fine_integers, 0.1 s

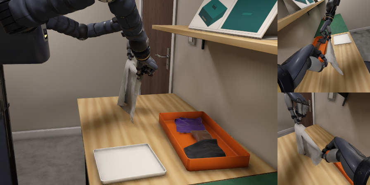R 511 -40 250, -24 41 -88, 86 51 1, 0, tips 12 43 124, 18 52 126, 7 45 63, -10 43 56, -22 42 51. L 503 148 301, -26 -23 -94, -43 90 -10, 0, tips 16 -40 123, 18 -54 124, 7 -45 63, -10 -43 56, -22 -42 51. Base. Camera 264 -1173 520, 20 94 -28, 98 -20 2
51078,-4014,25036,-13298,-23440,-3441,0,1228,4287,12414,1759,5152,12576,661,4537,6269,-1011,4333,5575,-2185,4233,5102,50350,14821,30064,6058,-27529,2454,0,1579,-3981,12330,1844,-5364,12413,652,-4494,6298,-1005,-4293,5578,-2184,-4210,5090,0,0,0

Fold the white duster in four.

50708,-4566,27674,-13876,-23877,-2945,0,1720,6379,11546,2033,2980,11598,663,4546,6271,-1018,4305,5570,-2121,4152,5178,50360,14855,28837,6300,-26588,2502,49,1696,-5665,11637,1951,-3890,11762,649,-4495,6289,-1027,-4253,5618,-2148,-4208,5092,0,-1,2
